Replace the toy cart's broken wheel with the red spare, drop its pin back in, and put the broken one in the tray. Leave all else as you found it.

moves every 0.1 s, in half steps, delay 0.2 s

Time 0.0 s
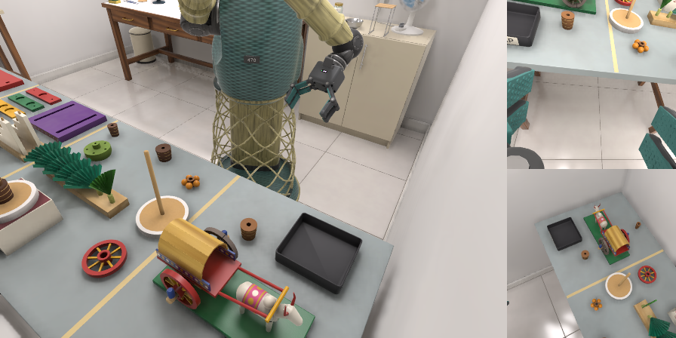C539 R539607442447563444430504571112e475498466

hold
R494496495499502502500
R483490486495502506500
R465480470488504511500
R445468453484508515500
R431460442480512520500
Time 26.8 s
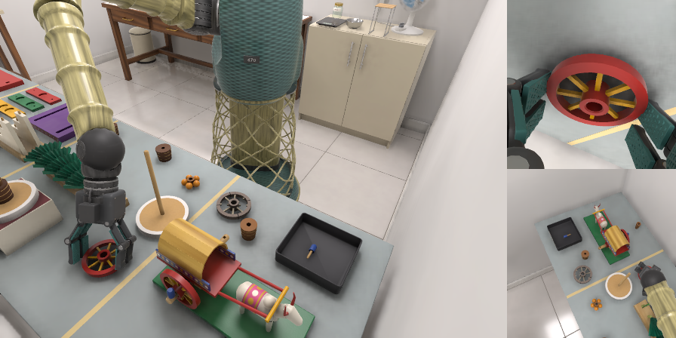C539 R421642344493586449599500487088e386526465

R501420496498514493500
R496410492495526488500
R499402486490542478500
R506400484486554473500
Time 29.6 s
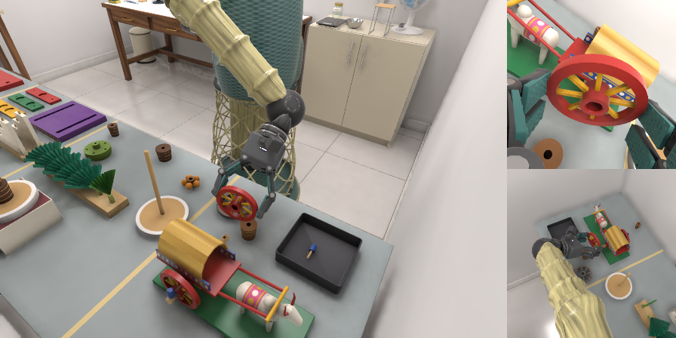C539 R494617359455554429411483543088e440515453

R497544495495506493500
R497526497
R498514499
hold
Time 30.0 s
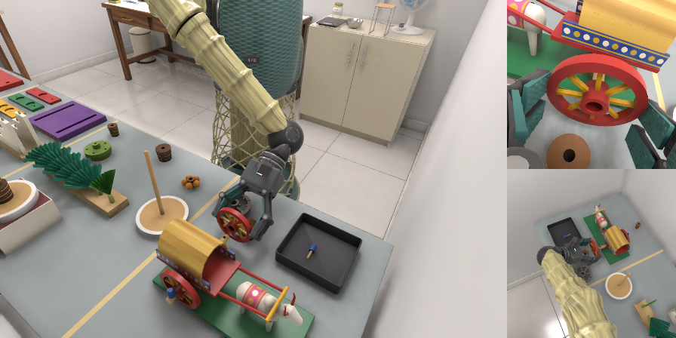C539 R493632358452552429417499556088e442527448

hold
hold
R499500502498500499500
R497502500
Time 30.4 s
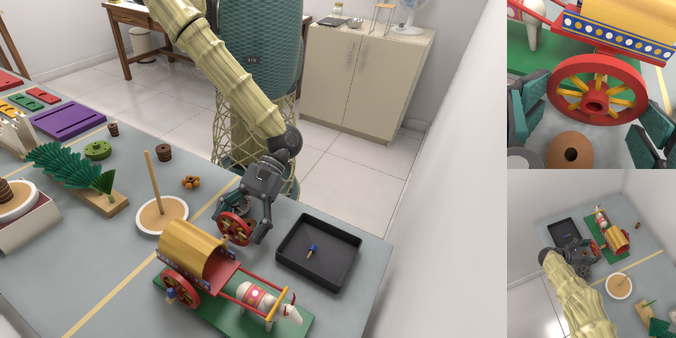C539 R493634358452552429417499555088e442528447

R495504496
R494506492
R491504489499500502500
R489500485
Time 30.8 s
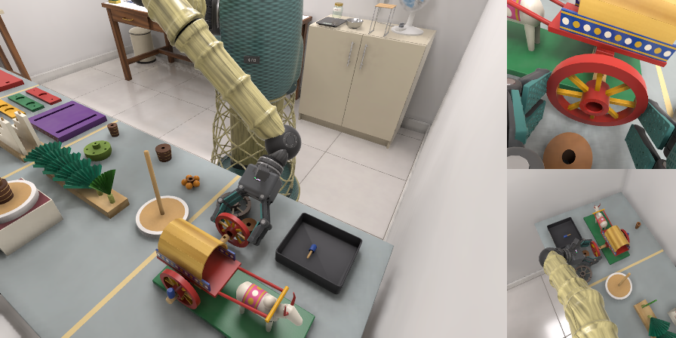C539 R492635357453552429417500556088e441528447

R486498480
R481498473
R479500469
R481500470
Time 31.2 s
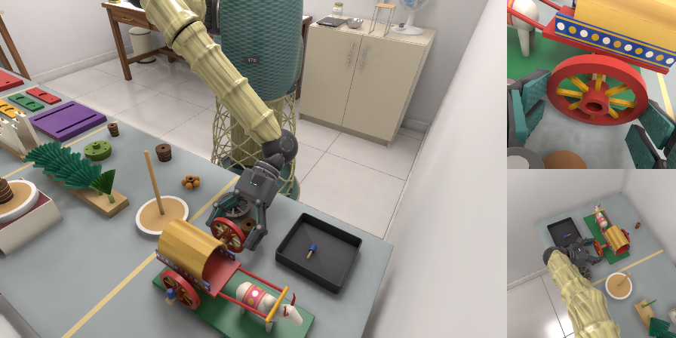C539 R489635353452551429417500556088e440529447

R487500481
R491500489
hold
hold
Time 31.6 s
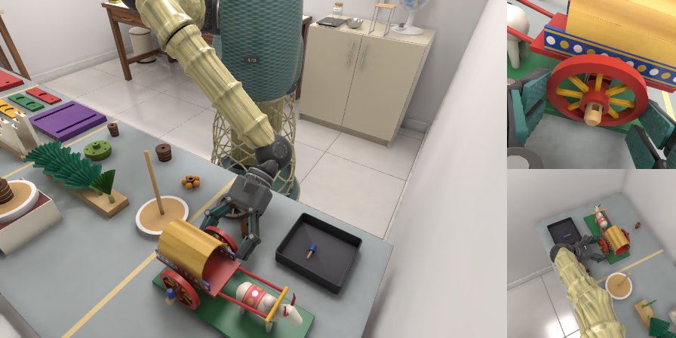C539 R486635348452551429417500556088e439531447

hold
hold
R500500500500500500515
hold
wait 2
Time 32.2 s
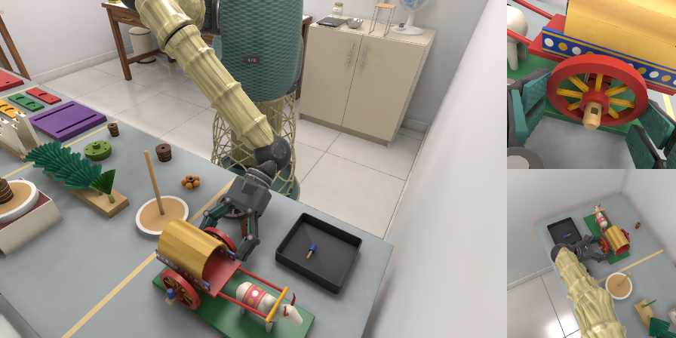C539 R486635348452551429417500556089e438531446

R502498501
R505496507
R510492513
R517484523503498503500
